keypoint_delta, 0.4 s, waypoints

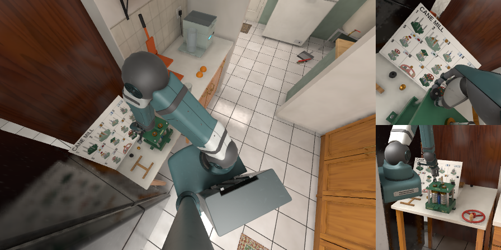R -304 747 310, 0 100 0, -89 0 45, 3, tips 1 34 124, 25 60 125, 7 44 70. Base. Camera 929, 0 90 44, 100 0 0

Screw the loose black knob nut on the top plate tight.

R501499501495501502503501498t517509497i493492496m500500500 B500500500
